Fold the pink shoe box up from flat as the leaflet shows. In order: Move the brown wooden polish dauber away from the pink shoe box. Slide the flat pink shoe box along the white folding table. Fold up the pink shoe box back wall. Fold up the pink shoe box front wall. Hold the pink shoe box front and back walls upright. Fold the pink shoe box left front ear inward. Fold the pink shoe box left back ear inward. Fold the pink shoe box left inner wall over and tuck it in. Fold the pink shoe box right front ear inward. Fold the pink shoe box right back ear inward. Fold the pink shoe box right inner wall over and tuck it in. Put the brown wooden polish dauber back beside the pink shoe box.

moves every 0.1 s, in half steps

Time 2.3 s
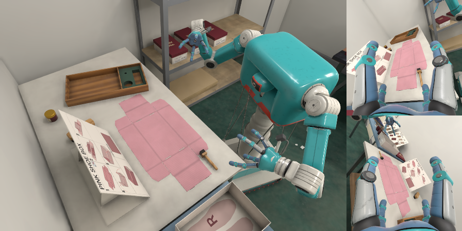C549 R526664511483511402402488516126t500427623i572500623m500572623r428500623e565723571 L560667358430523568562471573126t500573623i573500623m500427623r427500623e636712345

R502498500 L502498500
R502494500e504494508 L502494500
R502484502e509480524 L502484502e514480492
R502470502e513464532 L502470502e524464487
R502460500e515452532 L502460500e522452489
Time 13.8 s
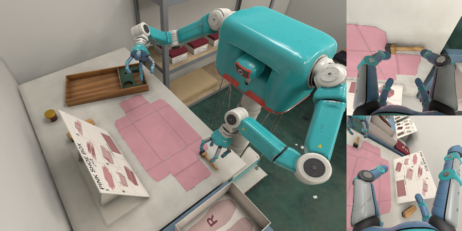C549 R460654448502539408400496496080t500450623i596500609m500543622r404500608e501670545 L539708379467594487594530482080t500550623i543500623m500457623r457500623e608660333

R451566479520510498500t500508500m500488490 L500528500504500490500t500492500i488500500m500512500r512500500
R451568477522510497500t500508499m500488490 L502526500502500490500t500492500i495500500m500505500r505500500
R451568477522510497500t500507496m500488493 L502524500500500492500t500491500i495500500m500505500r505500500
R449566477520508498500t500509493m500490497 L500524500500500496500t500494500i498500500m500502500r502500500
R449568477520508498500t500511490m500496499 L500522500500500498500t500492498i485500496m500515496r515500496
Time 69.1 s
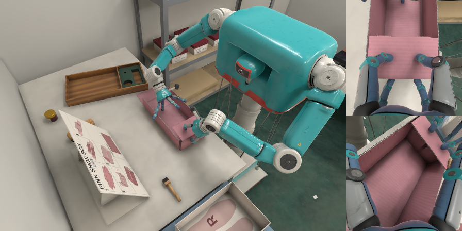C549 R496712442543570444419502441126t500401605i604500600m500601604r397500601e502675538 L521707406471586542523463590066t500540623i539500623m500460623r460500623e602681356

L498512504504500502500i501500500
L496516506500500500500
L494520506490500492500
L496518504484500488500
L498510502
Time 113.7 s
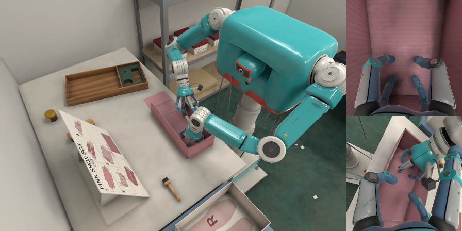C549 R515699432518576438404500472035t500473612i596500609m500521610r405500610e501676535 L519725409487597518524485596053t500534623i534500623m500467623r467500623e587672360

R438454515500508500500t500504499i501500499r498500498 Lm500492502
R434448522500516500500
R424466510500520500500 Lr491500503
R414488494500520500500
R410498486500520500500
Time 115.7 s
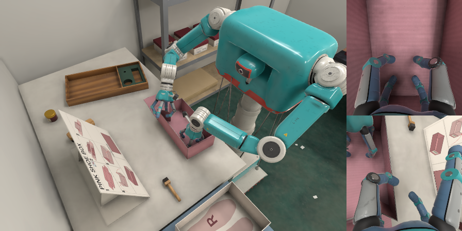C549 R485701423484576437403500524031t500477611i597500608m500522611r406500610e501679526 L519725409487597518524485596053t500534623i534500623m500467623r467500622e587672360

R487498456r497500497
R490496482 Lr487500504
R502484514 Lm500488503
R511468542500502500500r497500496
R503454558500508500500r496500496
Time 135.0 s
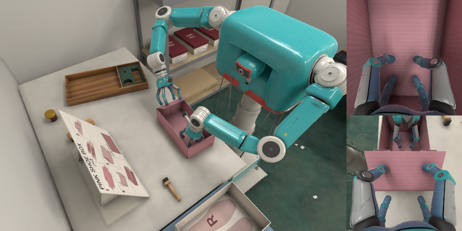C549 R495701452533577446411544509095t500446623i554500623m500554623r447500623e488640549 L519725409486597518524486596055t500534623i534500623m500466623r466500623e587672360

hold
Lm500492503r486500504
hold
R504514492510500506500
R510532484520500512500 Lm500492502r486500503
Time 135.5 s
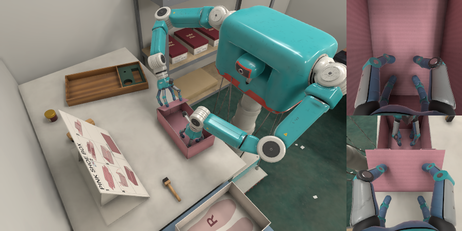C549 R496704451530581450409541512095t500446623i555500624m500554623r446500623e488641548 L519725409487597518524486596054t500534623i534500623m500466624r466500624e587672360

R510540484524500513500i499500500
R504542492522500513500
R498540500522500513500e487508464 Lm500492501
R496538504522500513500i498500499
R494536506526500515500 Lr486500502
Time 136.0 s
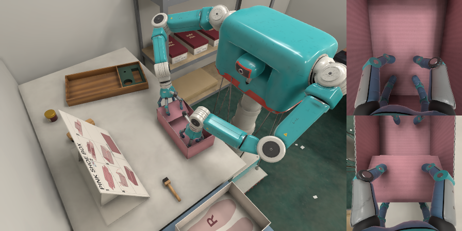C549 R496715451519593469405525519095t500446623i554500623m500554623r446500623e484644537 L519725409487597518524485596054t500534623i534500623m500466624r466500624e587672360

R494530510530498517500
R494522510528500519500
R494518506528500517500
R496514502526500515500i500500501 Lm500493501r487500502
R498510500524500515500
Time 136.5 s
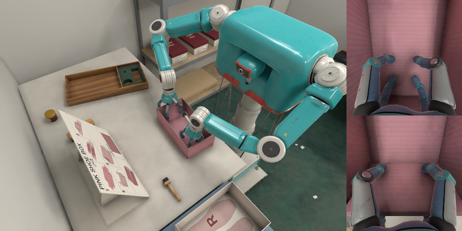C549 R494721453503600495403504523095t500446623i554500623m500554623r446500623e481647525 L519725409487597518524485596055t500534623i534500623m500466623r466500623e587672360

R500506500516500510500
R498502498506500504500
R498500500
hold
Rt500505500i496500500m500495500r506500500
Rt500519500i483500500m500484500r517500500 Lm500494502r487500503
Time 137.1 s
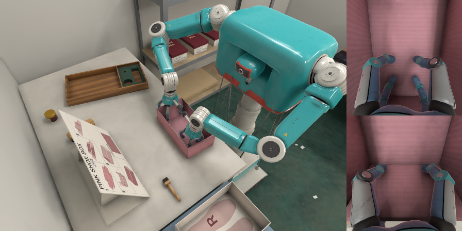C549 R494722453500600500403500523094t500446623i554500623m500553623r447500623e481648521 L519725409487597518524485596055t500534623i534500623m500465623r466500623e587672360

Rt500499500i492500503m500491503r509500503
Rt500514500i493500503m500493503r508500503
Rt500517502i492500502m500493503r508500503
Rt500514503i484500498m500489501r512500501
Rt500491499i488500500m500488500r513500499
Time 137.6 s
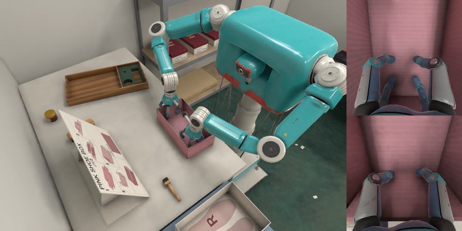C549 R494722453500600500403500523059t500466626i537500626m500539626r464500627e481648521 L519725409487597518524485596055t500534623i534500623m500466623r466500623e587672360

Rt500503497i490500501m500487500r514500499
Rt500520498i496500498m500488499r513500498
Rt500515502i485500497m500488499r512500498 Lr488500503
Rt500513502i486500498m500487498r513500497 Lm500495503
Rt500514500i489500499m500488497
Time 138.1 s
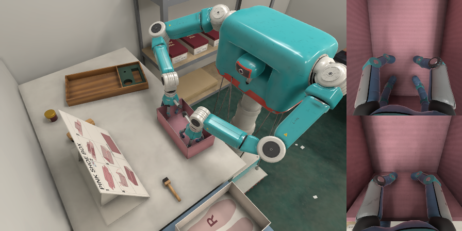C549 R495721453500600499403500523035t500473627i527500625m500521625r482500625e481648521 L519725409486597518524485596055t500534623i534500623m500466623r466500623e587672360

Rt500518498i491500498m500491498r511500497
Rt500522494m500488496r513500496 Lr488500503
Rt500525491i491500497m500489497r511500497 Lm500495502
Rt500530486i493500501m500483492r517500492
Rt500526488i496501502m501485493 Lr488500503
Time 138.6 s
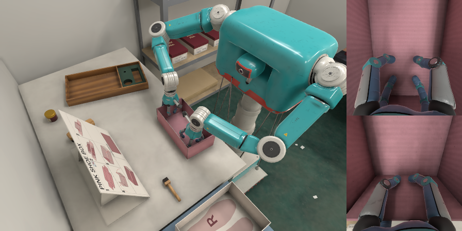C549 R495722454500600500403500523015t500486626i520500624m500514625r486500625e481648521 L519725409486597518523486596054t500534623i534500623m500466624r466500623e587672360

Rt499516492i496500501m502489494r513499493
Rt499510495m505492496r512498494
Rt498508496m506494497r512498494
Rt498507496m507495497r512498493
hold
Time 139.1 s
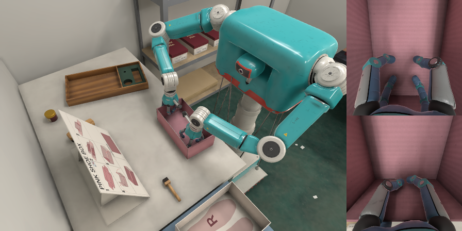C549 R494722454500600500403500523008t500491624i516500626m500512623r488500623e481648521 L519725409486597518523486596054t500534623i534500623m500466624r466500623e587672360

Lm500496501
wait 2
Rt500499499i494500498m500499500r499500500
Rt500498498
Rt500499497m500498501
Rt500501497m500496500r503500499
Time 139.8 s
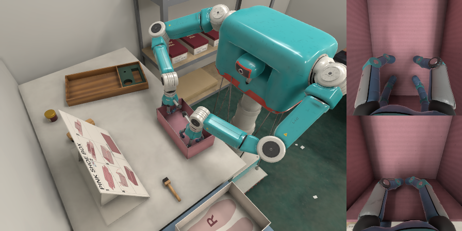C549 R494722454500600500403500523011t500488623i512500624m500513624r486500624e481648521 L519725409487597518524485596055t500534623i534500623m500466623r466500623e587672360

Rt500503498i496500498r505500499
Rt500504500i494500496m500495498r506500498
hold
Lm500497501
hold
Rt500501501i499500500m500500498r501500499
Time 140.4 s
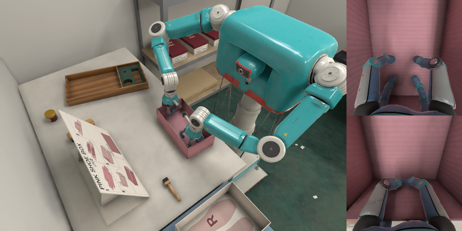C549 R494722454500600500403500523009t500489623i511500623m500512624r487500624e481648521 L519725409487597518524485596055t500534623i534500623m500466623r466500623e587672360

Ri498500500m500501498r502500498
Rt500502500i497500500r503500497
Rt500503499i496500499m500498497r505500497
Ri495500499m500496498r506500497
Rt500504498i495500498m500494498r508500497
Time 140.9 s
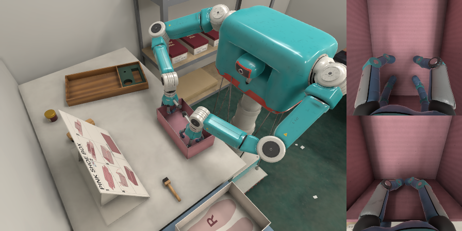C549 R494722453500600500403500523010t500490624i510500624m500514622r487500623e481648521 L519725409487597518524485596055t500534623i534500623m500466623r466500623e587672360

R498502498496500508500 Lr489500502
R496506498490500520500 Lm500498501
R494510496489500528500t500500499i501500499m500499500r501500500
R490512494487500530500t500499499m500498501r502500500
R490516494489500524500i502500499m500497501r503500500
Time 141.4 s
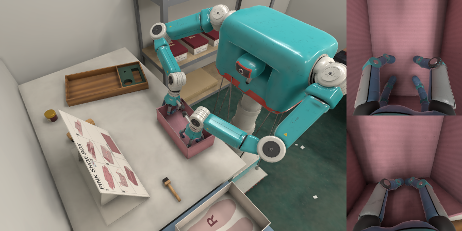C549 R492724453479597490405482524011t500489623i511500623m500513624r487500624e482650523 L519725409486597518524485596055t500534623i534500623m500466623r466500623e587672360

R496522496t500501499m500495501r505500499 Lr489500503
R500518498t500502499i500500499r506500498
R500518500t500503499i498500500m500494498r507500497
Re502506496
hold
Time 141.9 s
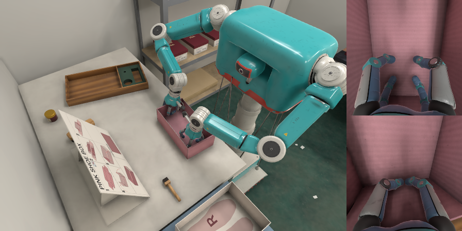C549 R492724452477597489405480524009t500489623i511500623m500512625r488500624e483651523 L519725409486597518524486596055t500534623i534500623m500466623r466500623e587672360

Lm500499502
R500520498
R500524498498502504500
R500528500
Lr489500503
Rt500501501i499500500m500500498r500500499 Lm500499501
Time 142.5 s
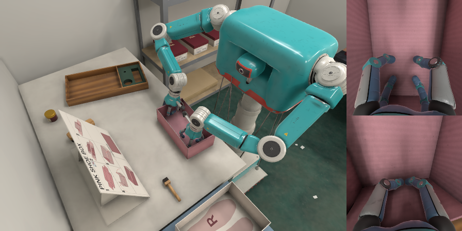C549 R492725452478597489405481524009t500489623i511500623m500512625r489500623e483651524 L519725409486597518524486596055t500534623i534500623m500466623r466500623e587672360

Ri498500500m500503499
R500526498t500502501i496500500m500505499
Rt500492500i504500500m500508500r497500500
Rt500490498i508500500m500508499r497500500 Lm500500501
Rt500490497m500501499r497500500
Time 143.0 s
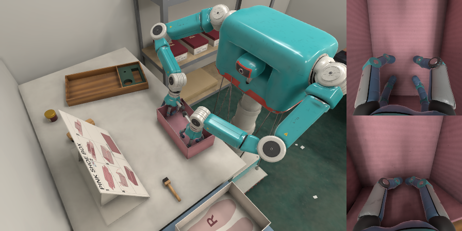C549 R492725452479597488404482523022t500484624i514500624m500519624r486500623e483651524 L519725409486597518524486596055t500534623i534500623m500466623r466500623e587672360

Rt500498499i505500500m500497500r499500501
Rt500503500i500500499m500495500r501500500
Rt500505501i498500500r501500500
Ri497500500
hold
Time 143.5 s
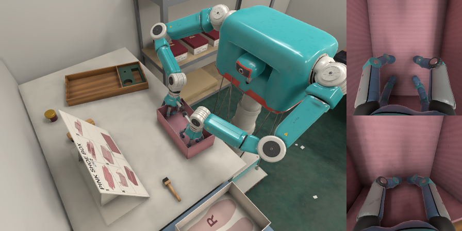C549 R492725452479597488404482523018t500484623i516500623m500515623r485500623e483651524 L519725409486597518524486596055t500534623i534500623m500466623r466500623e587672360

hold
hold
R500526498
R500530498 Lm500501501
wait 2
Rt500507500i492500500m500497500r503500500
Rt500510499i491500499
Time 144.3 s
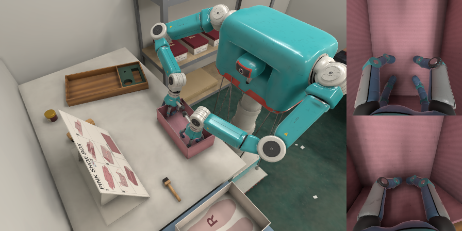C549 R492725452479597488404483523015t500486623i514500624m500515623r485500623e483651524 L519725409486597518524486596055t500534623i534500623m500466623r466500623e587672360

Rt500509499m500497500
R500528498502504508500t500513497i489500496m500495499r504500499
Rt500516495i488500495m500493499r506500498
Rt500518492i487500494m500491498r508500497 Lm500501500
Rt500519488i485500492m500489496r510500496
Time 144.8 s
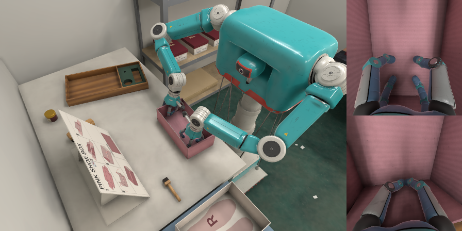C549 R493725452480597487404483523007t500493625i508500624m500514625r486500624e483651524 L519725409486597518524486596054t500534623i534500623m500466623r466500623e587672360

Rt500518485i484500490m500487493r511500494 Lm500502500
Rt500515487r513500493 Lr489500504
hold
R498528500t500503498i497500498m500498498r502500499
Rt500505498i495500497m500496498r503500499
Rt500507497i493500495m500495497r504500498 Lm500500501r487500503
R498530500t500511495i490500494m500492496r506500497
R498532500t500513493i488500493m500491495r508500496
Rt500515491i485500491m500489494r509500495 Lm500499501r486500503
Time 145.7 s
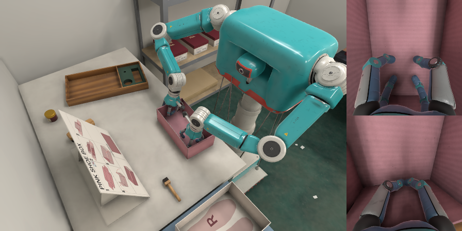C549 R492725452480597487404484523008t500492624i508500623m500514623r487500623e483651524 L519725409487597518524485596053t500534623i534500623m500467623r467500623e587672360

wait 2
Rt500494500i503500500m500508500r492500500 Lm500498501
Rt500491500i505500500m500508499 Lr485500503
Rt500489499i506500500m500508499r492500499
Rt500493500r496500501
Rt500499501i501500500m500500501r500500501 Lm500497501
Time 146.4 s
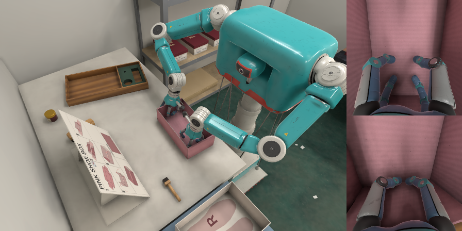C549 R492725452480597488404483523025t500483622i513500623m500521622r479500623e483651524 L519725409487597518524485596053t500534623i534500623m500467623r467500623e587672360

Rt500506501i497500500m500498501r502500501 Lr484500503
Rm500497501r503500500
hold
Ri495500499 Lr483500503
Ri493500499 Lm500496501
Ri492500498
Ri491500497
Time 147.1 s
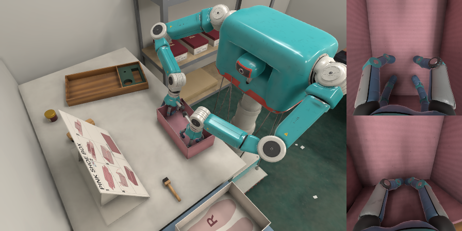C549 R492725452480597487404483523017t500489624i509500624m500519623r482500624e483651524 L519725409487597518524485596053t500534623i534500623m500467623r467500623e587672360

Ri494500497 Lr482500502
R500528500i498500499 Lm500495501
R500524500t500499500i502500500m500501500r499500500
R500516500506504506500t500497500i503500500m500503500r497500500
R500508498508504500500t500496500i504500500m500504500r496500500 Lr482500503
R500500500510504492500t500495500i504500500m500505500r495500500
R500490500512504484500t500486500i515500499m500511500r489500500 Lm500494501
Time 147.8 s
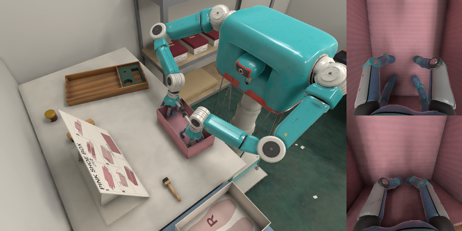C549 R493725453485598492404487523024t500485624i514500624m500522623r478500623e482650523 L519725409487597518523485596053t500534623i534500623m500467623r467500622e587672360

R502482502513502478500t500480500i522500499m500518500r482500500 Lr482500503
R504478502511500478500t500479499i523500499m500520500r480500500 Lm500494502
R500486502508500486500m500512499r488500499 Lm500494502
Rm500504499r497500499
R500498500t500498500m500499500 Lm500493502
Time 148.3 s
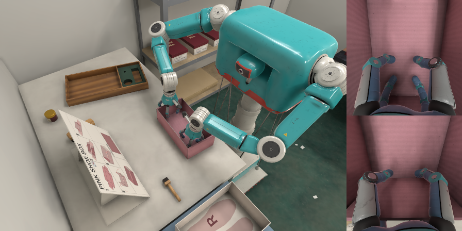C549 R493722453500600500403500523068t500461623i538500623m500541623r459500623e481648521 L519725409487597518523485596053t500534623i534500623m500467623r466500622e587672360

Rr501500500
R500494500 L504512498t500499500i499500500m500497501r491500503
R498464500496500498500e492474510 L504472498504500502500r492500503
R498428500494500496500 L504426498m500497501
R506410498494500496500 L502392500504500504500m500501500r502500500
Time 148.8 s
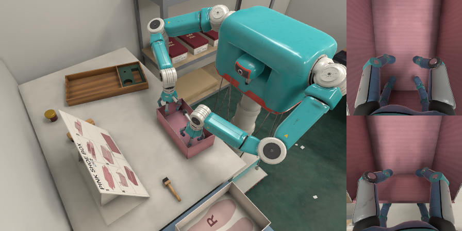C549 R493714453501600497403502523067t500460623i540500623m500540623r460500623e480642523 L519718409486597520523484596055t500533623i533500623m500465624r459500625e587670358

R514414490494500496500 L504390498502502504500r507500498
R519450476494500496500 L496408480498512504500m500502500r507500498
R521488467494500496500 L487432460494522504500
R513514478 L481462448490528504500
R506526494 L479484440488534504500e493460476
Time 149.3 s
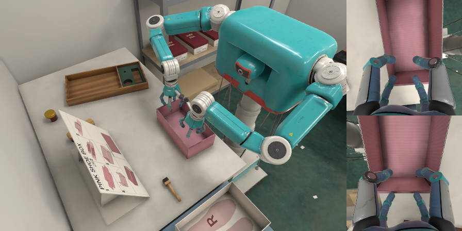C549 R497704447504600492403506523067t500460623i540500623m500540623r460500623e479639521 L516696401486597519537488592053t500533623i533500623m500466623r466500623e584660351

R504520502 L479494438486536504500
R502514504500500498500 L478496436486534504500
R500492504496500494500 L476496437486534504500
R498466508492500494500r500500502 L479494438486536504500
R492448512488500496500 L481494440486536506500
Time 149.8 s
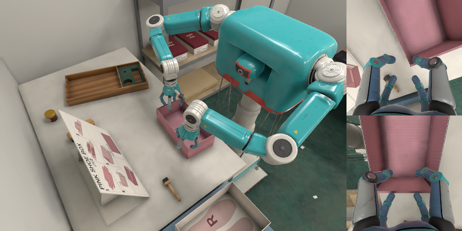C549 R497701448505599490403507522067t500460623i540500623m500540623r460500623e479638523 L510695383487599510567501575053t500533623i533500623m500467623r466500623e583651346

R486448514486500498500r501500500 L483498442486534506500
R478466519482500502500 L481502444484534504500
R473482523480500504500 L481506446484534504500
R471488525480500504500 L485512450486534506500
R471488523480498504500 L489518452486536506500
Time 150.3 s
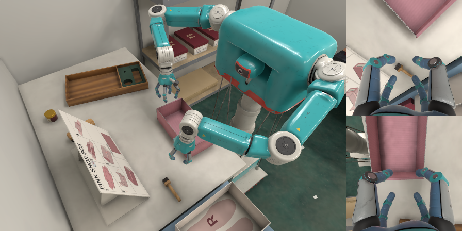C549 R491693452503596474403509521067t500460623i540500623m500540623r461500623e481632537 L505697367484599501587513548053t500533623i533500623m500467623r466500623e583647344

R471488523480498504500 L489522452486536504500
R471490525478500505500 L487522456486534504500
R471490525478500505500 L487522456486534506500
R471490525480498504500e525474547 L489524456486534506500
R471490523480498504500e523470539 L489526456486534504500
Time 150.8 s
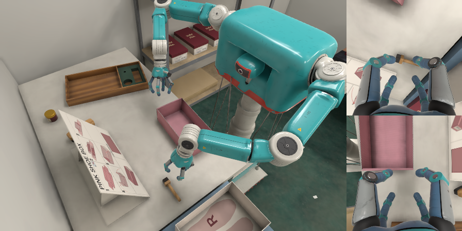C549 R482690458500590456402509517067t500460623i540500623m500540623r461500623e488626552 L501704354480598494597521514053t500533623i533500623m500467623r466500623e584646343

R469492523480500504500e525476539 L489526456486536504500e502500498
R469490525480500504500 L489524456486534506500
R473488523480500506500 L487518458486532506500
R484494514488500504500 L495514476492520502500
hold
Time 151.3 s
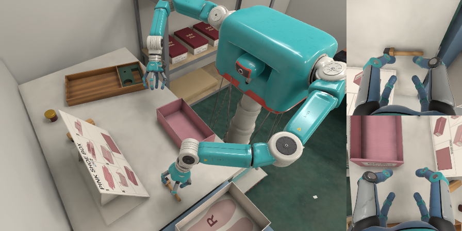C549 R474688463496581441401507516067t500460623i540500623m500540623r461500623e494620561 L498710343474596490596524483053t500533623i533500623m500467623r466500623e584647343

hold
L502498502
hold
hold
R502496502
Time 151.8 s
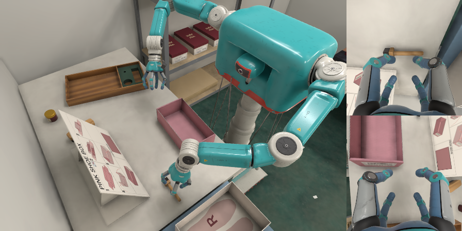C549 R474688463497581441401507516067t500460623i540500623m500540623r461500623e494621561 L498710343474596490596524483053t500533623i533500623m500467623r466500623e584647343

R504496502
hold
hold
hold
L500522500
L498546498
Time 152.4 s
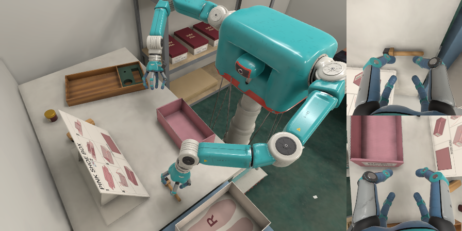C549 R475688464497581441401507516067t500460623i540500623m500540623r461500623e494620561 L498712343474596490596524483053t500533623i533500623m500467623r466500623e584648344

L500556498500502500500
L500552500
L500544500
L500528500
L502514502
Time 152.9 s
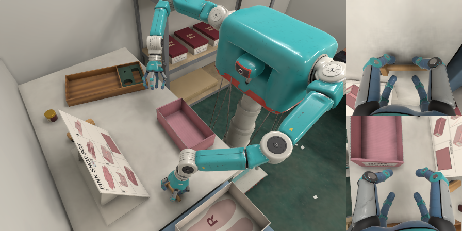C549 R475688464496581441401507516067t500460623i540500623m500540623r461500623e494620561 L497724343474596490595524482051t500531623i533500623m500467623r466500623e582654349

Lt500502501
Lt500503501
L500508502500500502500t500504502
Lt500505502
hold
R500498500 Lt500499501i496500500m500505500r505500500
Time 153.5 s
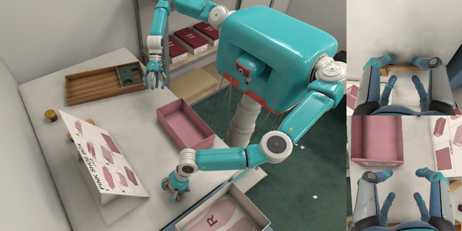C549 R475688464496581441401507516067t500460623i540500623m500540623r461500623e494620561 L498725343474596489595524482051t500531622i533500623m500467623r466500623e582654349

Lt500490501i488500500m500513500r512500500
Lm500513500r512500500
Lt500489501i488500500m500513500r513500500
Lt500490501i488500500m500514500r513500500
Lt500491501i488500500m500507500r512500500
